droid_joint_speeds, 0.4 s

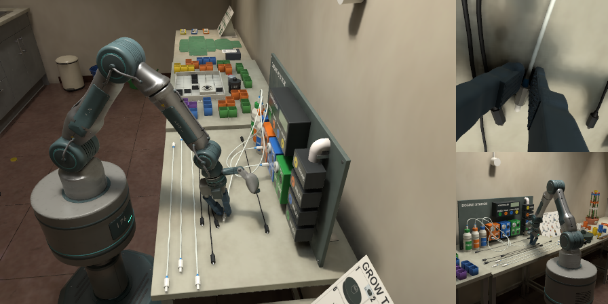R joints -6 30 116 5 19 80, 566 63 12, 24 5 -97, 95 20 25, 11. Torso joints 85. Base. Camera 821 -759 849, -24 79 -56, 96 30 1

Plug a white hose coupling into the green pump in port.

[0.00, -0.16, -0.03, -0.03, 0.19, 0.04, 1.00, 0.000, 0.000, 0.000, 0.000]
